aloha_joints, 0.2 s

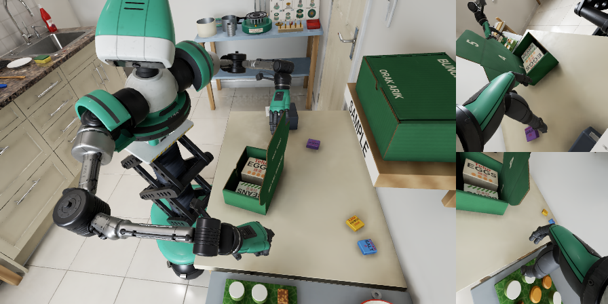R joints 84 52 -68 78 103 -70 -45, 600 -234 128, -1 -1 -100, 42 91 -1, 62, tips 15 8 125, 23 85 125, 6 85 125, -10 40 66, -21 39 59. L joints 6 67 11 120 98 -78 -58, 420 286 122, 17 3 -98, -16 99 1, 96, tips 15 12 123, 24 -106 124, 6 -105 125, -10 -40 66, -22 -39 59. Torso joints 191. Base. Camera 791 -483 784, -48 55 -69, 81 57 -11
[0.108, 1.171, 0.196, 2.103, 1.709, -1.358, -1.021, 1.00, 0.015, 0.012, 0.123, 0.024, -0.106, 0.124, 0.006, -0.105, 0.125, -0.010, -0.040, 0.066, -0.022, -0.039, 0.059, 1.461, 0.910, -1.179, 1.359, 1.801, -1.215, -0.786, 0.64, 0.015, 0.008, 0.125, 0.023, 0.085, 0.125, 0.006, 0.085, 0.125, -0.010, 0.040, 0.066, -0.021, 0.039, 0.059, 0.191, 0.000, 0.000, 0.000]

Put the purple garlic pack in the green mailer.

[0.368, 1.178, -0.025, 1.901, 1.755, -1.429, -1.091, 1.00, 0.015, 0.012, 0.124, 0.024, -0.106, 0.124, 0.006, -0.106, 0.125, -0.010, -0.040, 0.066, -0.021, -0.039, 0.059, 1.463, 0.910, -1.178, 1.360, 1.801, -1.217, -0.784, 0.65, 0.015, 0.008, 0.124, 0.023, 0.085, 0.126, 0.006, 0.086, 0.125, -0.010, 0.040, 0.066, -0.021, 0.038, 0.058, 0.190, 0.000, 0.000, 0.000]
